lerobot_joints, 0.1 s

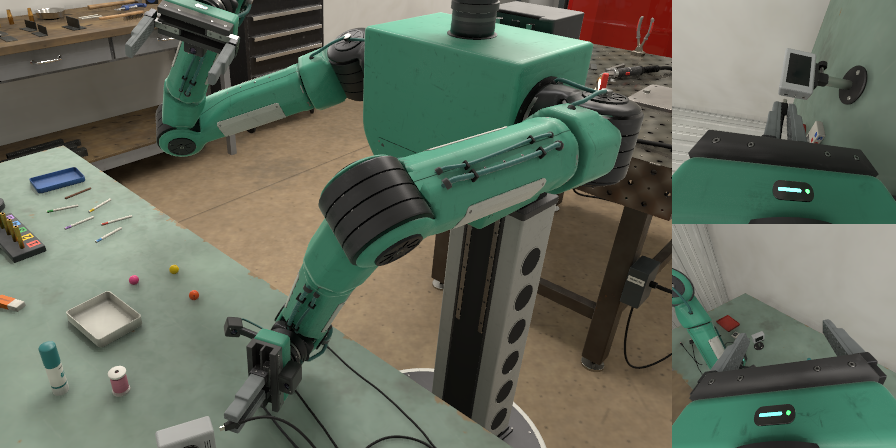R joints 61 39 -14 137 -115 90 14, 503 -174 500, 76 56 -33, 64 -71 28, 110. L joints 94 -3 -147 101 -151 114 65, 616 114 107, 89 46 2, 2 0 -100, 10. Torso joints 664. Camera 864 612 724, -56 -66 -51, -77 64 0
{"right_j1.pos": 60.5, "right_j2.pos": 39.4, "right_j3.pos": -13.6, "right_j4.pos": 137.3, "right_j5.pos": -115.0, "right_j6.pos": 90.0, "right_j7.pos": 14.1, "right_grip.pos": 100, "left_j1.pos": 93.9, "left_j2.pos": -3.0, "left_j3.pos": -146.6, "left_j4.pos": 101.1, "left_j5.pos": -150.7, "left_j6.pos": 114.1, "left_j7.pos": 65.2, "left_grip.pos": 9, "t1.pos": 664.4}

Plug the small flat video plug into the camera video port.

{"right_j1.pos": 60.5, "right_j2.pos": 39.4, "right_j3.pos": -13.6, "right_j4.pos": 137.3, "right_j5.pos": -115.0, "right_j6.pos": 90.0, "right_j7.pos": 14.1, "right_grip.pos": 100, "left_j1.pos": 94.1, "left_j2.pos": -3.2, "left_j3.pos": -146.4, "left_j4.pos": 100.3, "left_j5.pos": -150.7, "left_j6.pos": 113.3, "left_j7.pos": 64.7, "left_grip.pos": 0, "t1.pos": 664.4}
